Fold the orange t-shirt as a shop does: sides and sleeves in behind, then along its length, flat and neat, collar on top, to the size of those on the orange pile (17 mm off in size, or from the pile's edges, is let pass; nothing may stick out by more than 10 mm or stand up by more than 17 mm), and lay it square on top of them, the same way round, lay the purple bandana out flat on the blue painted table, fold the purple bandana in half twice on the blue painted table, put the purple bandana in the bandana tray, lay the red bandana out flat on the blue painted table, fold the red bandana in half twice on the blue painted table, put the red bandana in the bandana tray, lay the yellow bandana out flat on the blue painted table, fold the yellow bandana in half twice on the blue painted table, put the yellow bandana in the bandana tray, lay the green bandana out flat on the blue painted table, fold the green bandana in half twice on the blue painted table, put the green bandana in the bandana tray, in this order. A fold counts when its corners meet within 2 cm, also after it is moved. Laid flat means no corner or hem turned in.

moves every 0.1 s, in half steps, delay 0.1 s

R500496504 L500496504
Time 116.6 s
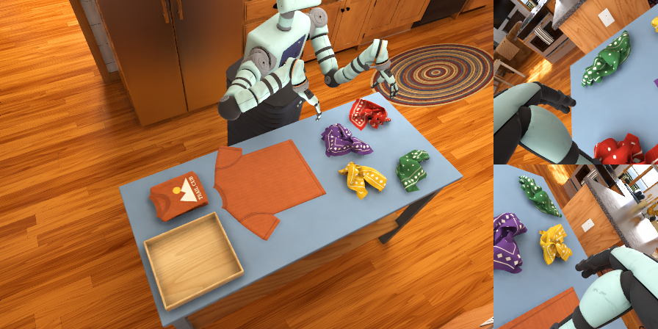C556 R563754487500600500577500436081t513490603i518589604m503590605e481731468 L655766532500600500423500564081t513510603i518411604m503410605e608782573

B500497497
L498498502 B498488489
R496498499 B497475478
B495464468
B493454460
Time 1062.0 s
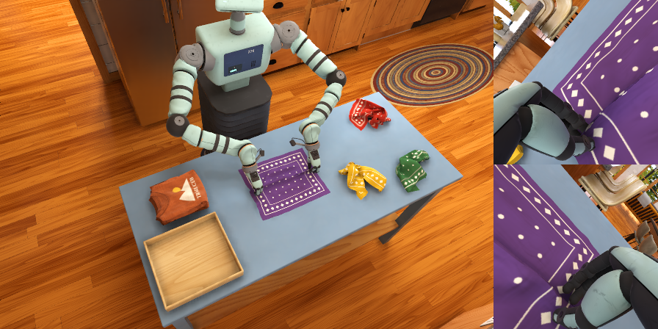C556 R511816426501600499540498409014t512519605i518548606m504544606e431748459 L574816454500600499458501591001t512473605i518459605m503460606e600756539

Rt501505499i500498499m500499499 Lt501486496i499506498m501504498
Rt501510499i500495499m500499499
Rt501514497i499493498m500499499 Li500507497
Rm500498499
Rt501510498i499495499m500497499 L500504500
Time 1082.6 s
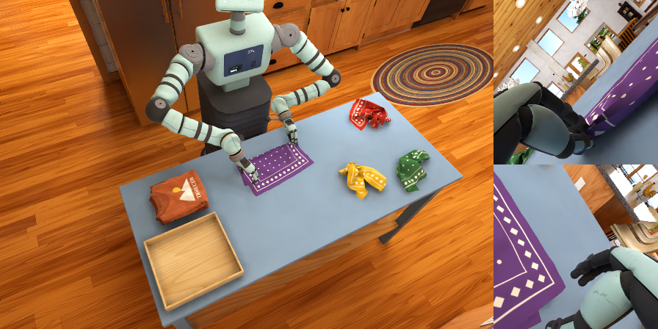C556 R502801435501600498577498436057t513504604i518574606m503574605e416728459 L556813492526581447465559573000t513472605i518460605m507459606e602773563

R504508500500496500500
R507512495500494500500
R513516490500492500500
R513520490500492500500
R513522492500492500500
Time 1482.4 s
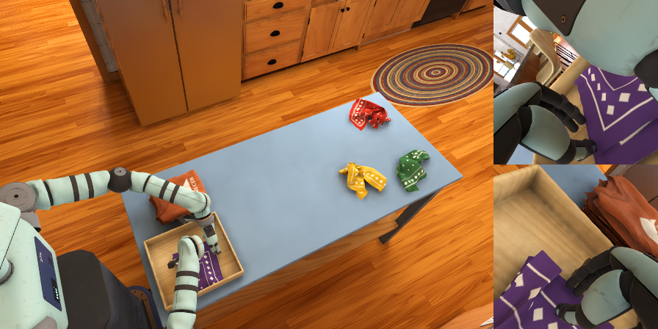C556 R445812355507598484463517591020t513523604i518556605m503555605e446760269 L467812359509598485451517585020t513477604i518444605m503444605e385754399

R498498500 L481494492
R500498500 L489496495
R500500500 L496500497
R498502498 L498502498
R498502498 L498502500
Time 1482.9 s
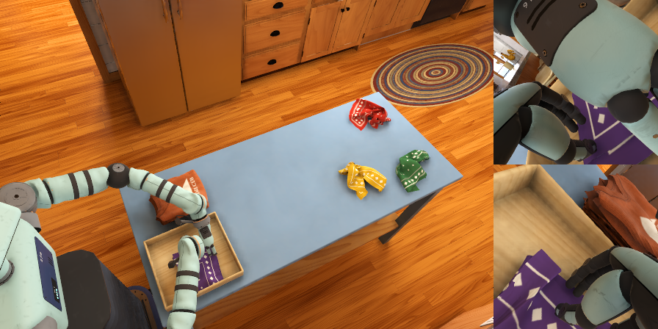C556 R445813355507598484463517591020t513523604i518556605m503555605e446760270 L464812358509598485451518585020t513477604i518444605m503444605e383753403

hold
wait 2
R498498498 L498498498
R498500498
L498500498
R498500498 L498500498
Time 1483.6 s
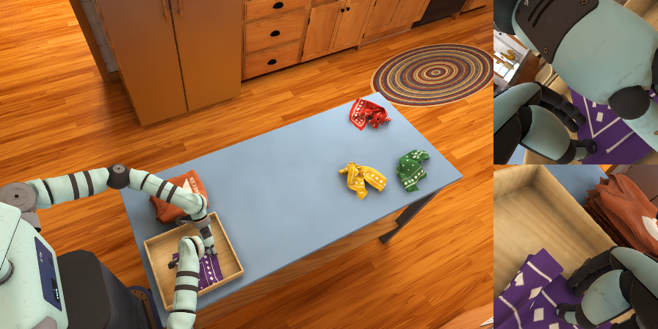C556 R445814355507598484463517591020t513523604i518556605m503555605e446761270 L464813358509598485451518585020t513477604i518444605m503444605e383754402

R498500498 L498500498
R498500498
hold
R500500498
Ri500500501
hold
Rm500501501
Lt500499500
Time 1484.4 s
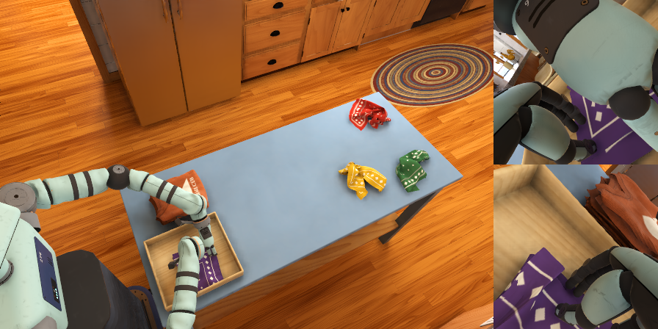C556 R445814355507599484463517591019t513523604i518555605m503555605e445761270 L464814358509598485451518585020t512477604i518444605m503444605e383754402

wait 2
R498502498
R498500500m500501500 L498498500t501500500
R498500500 L496498500
R496500502 L496498502
R497500504 L497500504
R495500505i500502500 L495500505t500501501
R493500507i500503500 L493498507t500503501
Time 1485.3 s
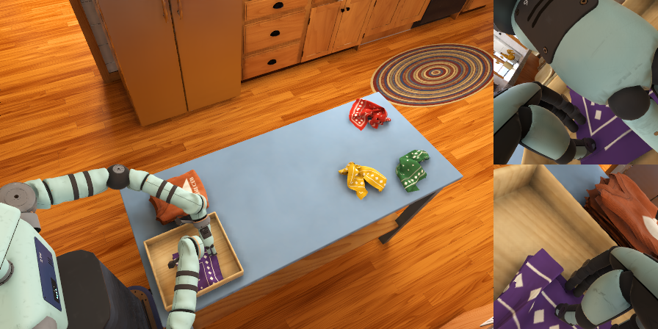C556 R445814356507599484463517591019t513523604i518554605m503555605e445761270 L464814358509598485451518585018t513475604i518444605m503444605e383755402

R493500509 L493498509
R495500509i500504501 L493500509t500504501
R495500509 L493500509t500505501
R493500509i500504501 L493500511
R493502509m500502501 L493500511
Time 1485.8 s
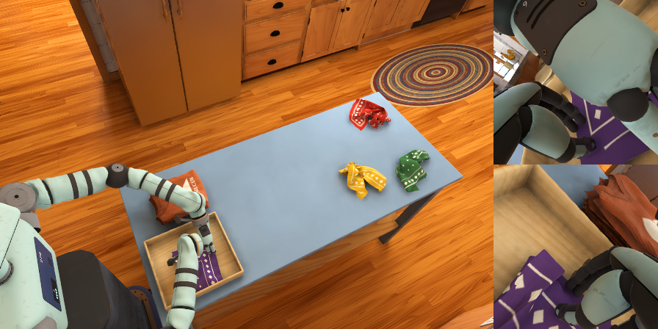C556 R444814358507599484463517591019t513523604i518554605m503555605e445761272 L463814360509598485451518585018t513475604i518444605m503444605e382755404

R493502509i500505501 L493502509t499506500
R493502509 L493502509
R493502509m500503501 L491502509
R493502509i500506502 L493502511t499506501
R493502509 L493502511
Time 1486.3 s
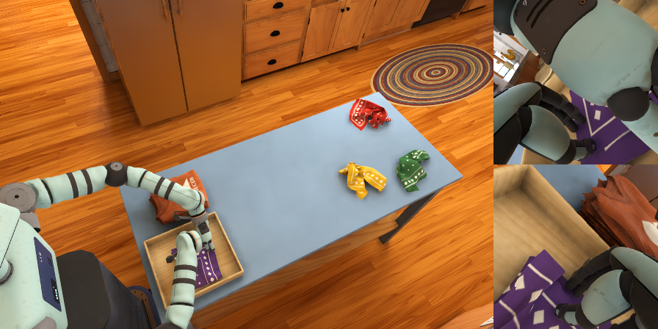C556 R443814361507599484463517591019t513523604i517554605m503555605e444761275 L462814363509598485451518585019t513476604i518444605m503444605e380755406

R493502509 L493502509
R495502507 L495500507
R495502505 L495500507t500506502
Ri501507501 L497502504
R496502502 L497502504t500506501
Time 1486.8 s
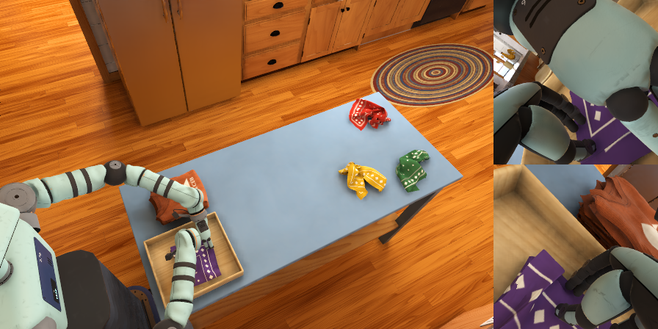C556 R441814363507599484463517591020t513523604i517555606m503556605e443761277 L461814365509598485451518585020t512477604i518444605m503444605e379755407

hold
L496500502t500507501
R498500500m500501501
hold
Rm500500501 L498500500
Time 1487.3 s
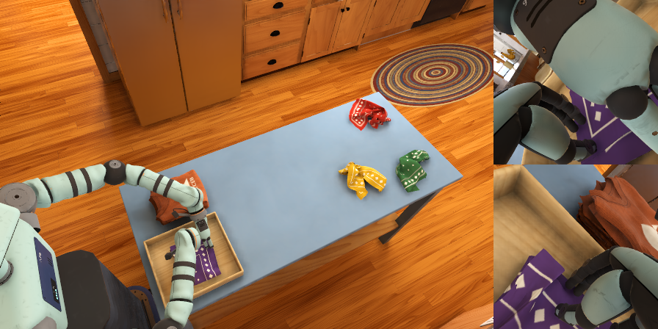C556 R441814363507599484463517591021t513523604i518557606m503557606e443761277 L461814365509598485451518585021t513478605i518444605m503444605e379755407

hold
R498502500i500504500m500499500
R498498500 L498498500
R500492498 L498494500
R500484496i500502500m500500499 L498488500t500504501
R499474492i500498500 L496482500t500502500
R501470490i500496499 L496478499t500498499
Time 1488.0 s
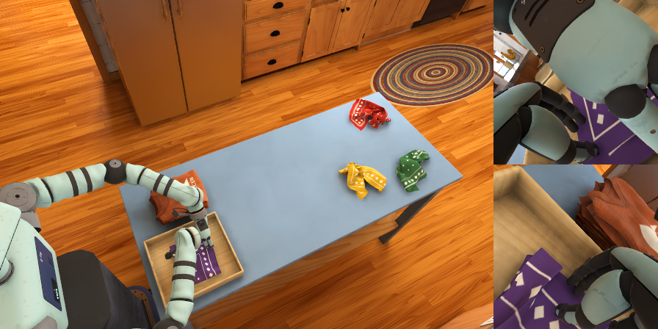C556 R441813363507598484463517591022t513523604i518560606m504556606e444760277 L461813365509598485451518585025t513482605i518444605m503444605e379754408

R501470490i500496500 L498478496t500495499
R504476487i500497500 L498484498
R506482485502504502500
R508486483504510501500 L498494500
R513488478504514501500 L496494499
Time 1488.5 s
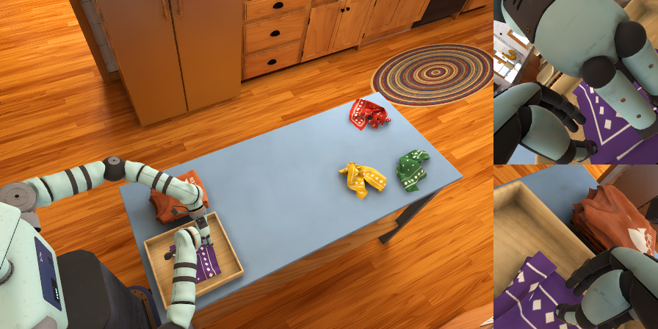C556 R443806360506599485464516592020t513523604i518556606m504556605e446757273 L460809366509598485451518585021t513478605i518444605m503444605e379752409

R515490474506518501500 L494494499
R516490470508524501500 L492496501
R520490467510526503500 L492496501
R522492467512528502500 L494496499
R522494469510530503500 L492496499
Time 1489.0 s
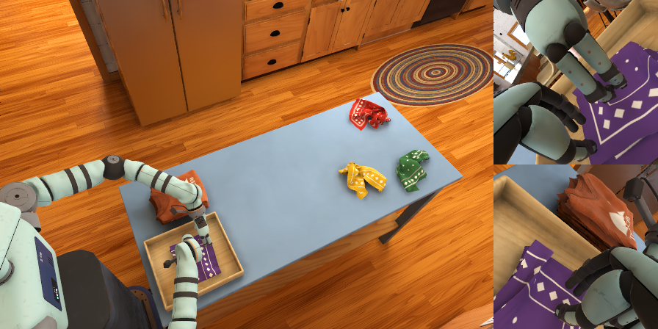C556 R447804353503600491483509598020t513523604i518556606m504556605e448758262 L459808366509598485451518585021t513477605i518444605m503444605e378752410

R523494471510530503500 L490498501500498500500
R523496473510528501500 L488498503500494500500
R523498475510528499500 L486498502500490500500
R528498478510530497500 L484498500502486500500
R536498481510532497500 L482498502502482502500
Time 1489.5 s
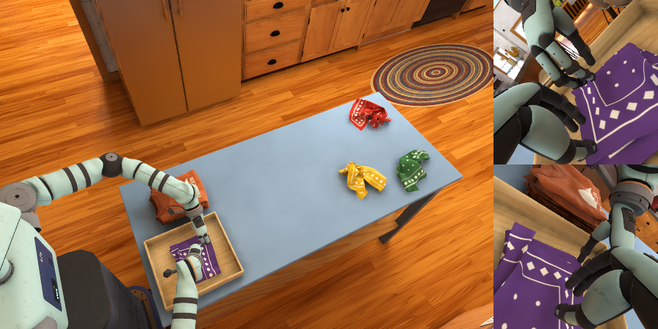C556 R454803346500600501511499599020t513523604i518556606m504556605e447760249 L457808366509598485447518583021t513477605i518444605m503444605e375751413

R542500483510534497500 L480500502500478502500
R544502484509536495500 L480500502500476502500e488472520
R545500486509536495500 L480500500502478502500
R543500489509534495500 L480500500502478502500
R539502491509528495500 L480500502502478500500
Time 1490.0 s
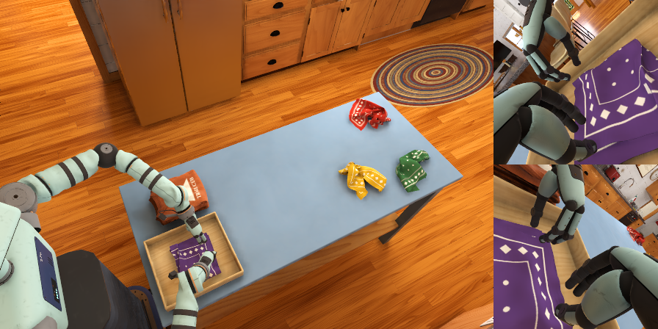C556 R467804341505599509542489590020t513523604i518556606m504556605e444764243 L453809367511599489431515571021t513477605i518444605m503444605e371744419

R531504492508522497500 L482500502502478500500
R520504496504516498500 L484500500500482502500
R508504497502508498500 L486502498500486502500e502486500
R502506500 L490502499500490502500e500494500
R498508500 L494502499e502500498
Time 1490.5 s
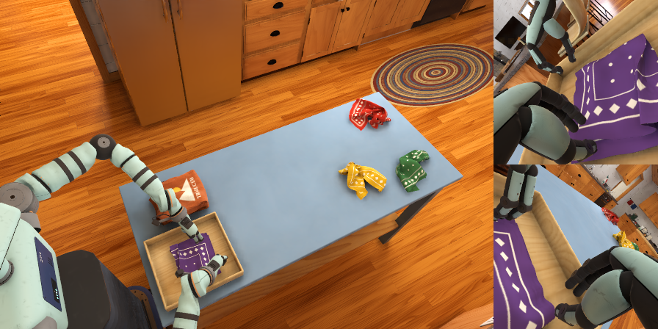C556 R474805340510599514558483580020t513523604i518556606m504556605e442768242 L449810368512599492419514557021t513477605i518444605m503444605e371735421

R498514498 L496504499
R498518498 L496506499
R498518500 L496508499
R498516500 L498508498
R498514498 L498506498
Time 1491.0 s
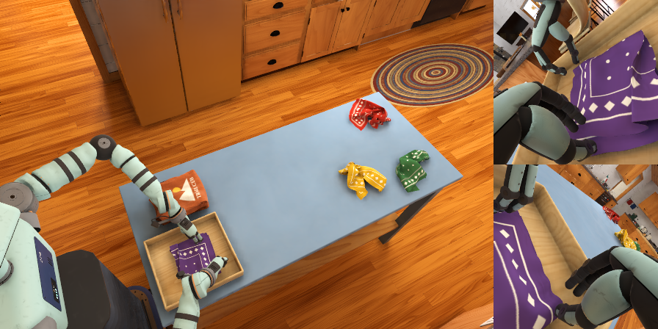C556 R474810340510599514558483580020t513523604i518556606m504556605e441770243 L448812368511599492418514556021t513477605i518444605m503444605e371736421

R498512498 L498506498
R498508498 L498504498
R498504500
R498500500
hold
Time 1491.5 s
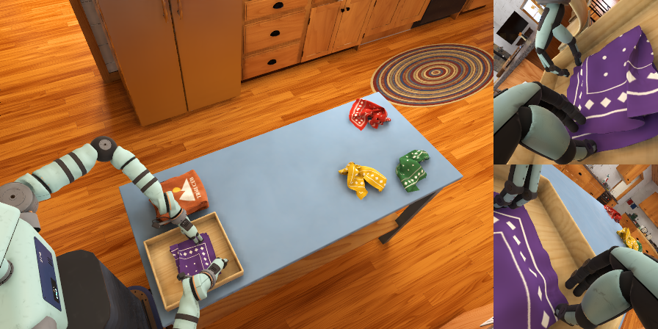C556 R474814340510599514558483580020t513523604i518556606m504556605e440772243 L448814368511599492418514556021t513477605i518444605m503444605e372737420

hold
L496498499498500496500
L496498499497498494500
L496498497495498491500t500499500
L496498497493500489500
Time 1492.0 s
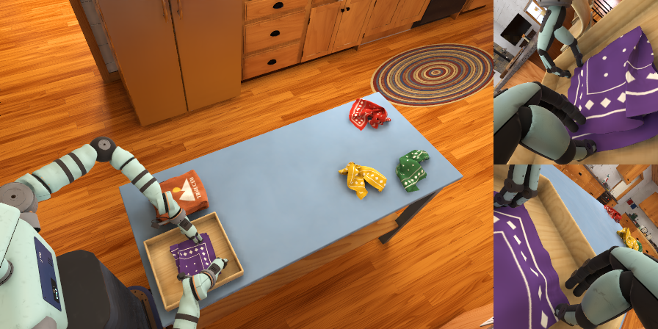C556 R474814340510599514558483580020t513523604i518556606m504556605e440772243 L448814368514599491418517555020t512477605i518444605m503444605e370739421

L496500499495500491500
L496500500495500493500
hold
Lt501501500
hold
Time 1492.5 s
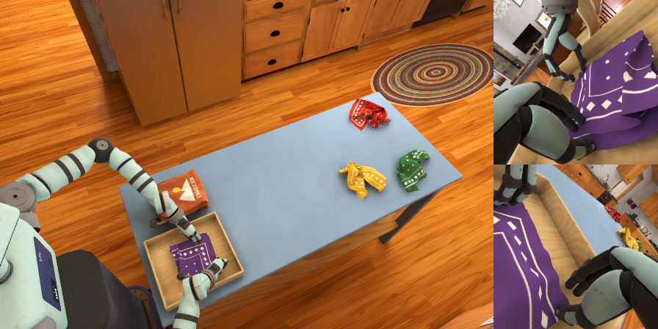C556 R474814340510599514558483580020t513523604i518556606m504556605e440772243 L448814368520597487420524554019t513476604i518444605m503444605e366743423

Lt501502500
hold
Lt501502500
L500502496t501503500
Lt501503501
L498502498
hold
hold
hold
Lt501504501
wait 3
R498500500 L498502498t501505501
hold
R500500500
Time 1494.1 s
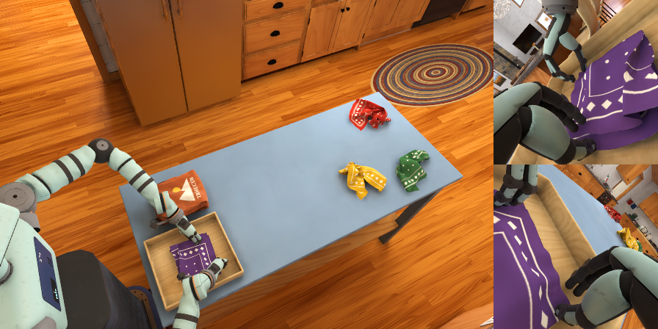C556 R474814340510599514558483580020t513523604i518556606m504556605e439772243 L448814368521597487420525554019t513476604i518444605m503444605e367743423

L498500498
hold
L498502498
R498500498
hold
Rt500499501
Lt500505501
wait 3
R498500502t500498500 Lt501505501
hold
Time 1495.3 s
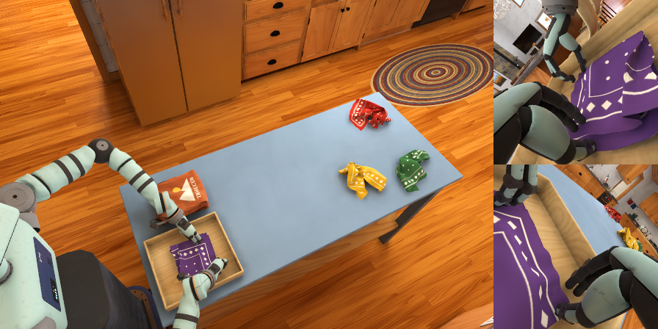C556 R474814340510599514558483580019t513524605i518556606m504556605e440772243 L448814367521597487420525554020t512477604i518444605m503444605e367744423

R496500502t500498500
R497500504
R497498504
R495500505
R495500507
